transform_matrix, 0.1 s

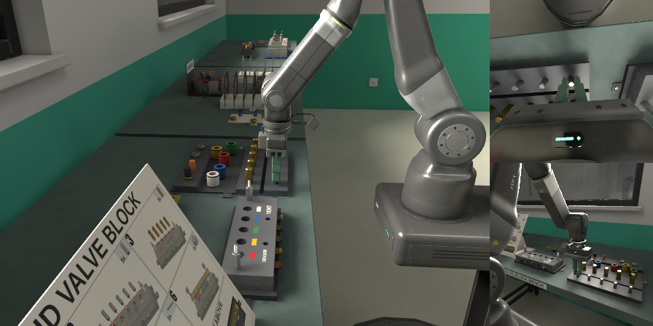R 430 -79 860, 0 -1 -100, 1 100 -1, 11. Base. Camera 413 902 1316, 9 -91 -40, -100 -9 -1
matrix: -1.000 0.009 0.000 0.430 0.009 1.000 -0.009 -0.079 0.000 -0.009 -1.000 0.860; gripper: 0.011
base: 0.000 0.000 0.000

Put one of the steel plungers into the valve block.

matrix: -1.000 0.009 0.001 0.429 0.009 1.000 -0.007 -0.079 -0.001 -0.007 -1.000 0.873; gripper: 0.000
